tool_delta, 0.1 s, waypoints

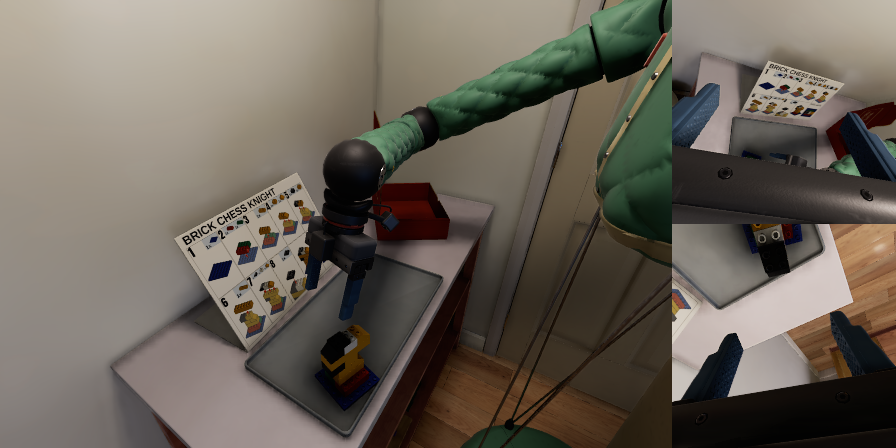R -27 365 400, -22 96 -18, 63 0 -78, 80. L -232 -34 276, -33 64 70, 61 -42 67, 110. Camera 1437, -2 50 87, 100 4 0

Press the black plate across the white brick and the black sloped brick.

R493500489500501500500 L500500500500500500500
